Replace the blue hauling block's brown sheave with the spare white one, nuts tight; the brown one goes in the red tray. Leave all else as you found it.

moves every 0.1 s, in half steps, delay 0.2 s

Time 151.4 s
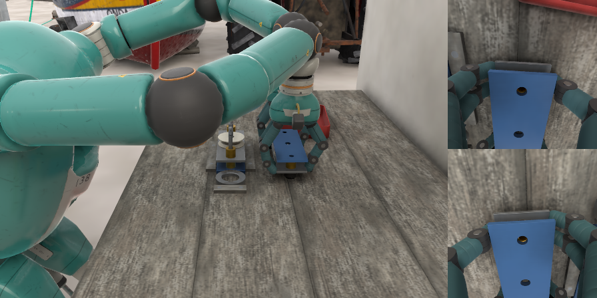C524 R528585423500600500400500502052t500465645i512534646m488535646e485534363 L531584453500600500600500498052t500535645i512465647m488465646e490517515

R500462500e497474503 L500462500
R498446499 L500446500
R497432500 L500430500
R497428500 L499430502
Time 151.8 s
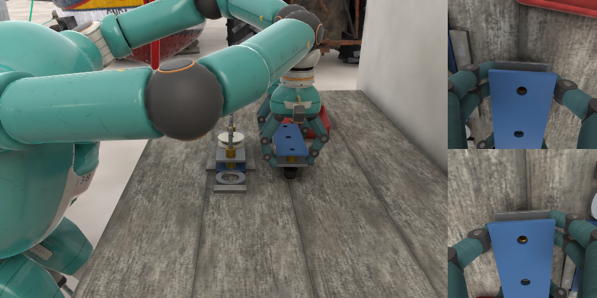C524 R528576423500600500400500502052t500465645i512535646m488535646e484530364 L531576453500600500600500498052t500535645i512465647m488465647e489514515

R489430504 L489430504
R475438508 L476438506
R451454514 L453454512
R432472518e489480485 L433470519e476470543
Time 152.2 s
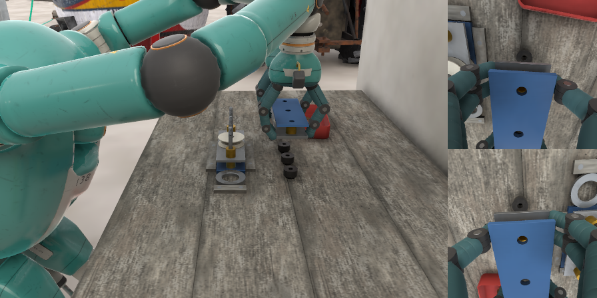C524 R525563425500600500400500503052t500465645i512534646m488534646e484524365 L527562454500600500600500498052t500535645i512465647m488465647e487508516

R421486522e489484482 L421484522e474472549
R418494522e492490485 L418492522e474478549
R424496521e495492490 L422498520e478484544
R433500519e497494495 L432502518e481490537
